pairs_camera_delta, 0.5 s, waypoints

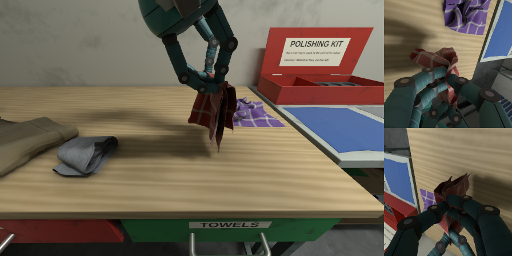R 36 -80 229, 47 60 65, -86 48 18, 0, tips 0 -7 146, 12 7 145, -12 6 147. L 28 -123 298, 50 78 37, 87 -46 -20, 0, tips 0 6 144, 12 -9 145, -12 -5 147. Base. Head 0 33. Camera 1055, 0 -84 -54

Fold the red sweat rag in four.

R: position x=+0 y=+6 z=+3 rotation rx=-0.1 ry=+0.0 rz=+0.0 thumb thumb_x=+0 thumb_y=+23 thumb_z=-13 index index_x=+0 index_y=-13 index_z=-6 middle middle_x=+0 middle_y=-20 middle_z=-10 | L: position x=+0 y=+5 z=+4 rotation rx=+0.1 ry=-0.1 rz=-0.1 thumb thumb_x=+0 thumb_y=-17 thumb_z=-10 index index_x=+0 index_y=+13 index_z=-6 middle middle_x=+0 middle_y=+17 middle_z=-9 | base forward=+0 left=+0 turn_left=+0.0
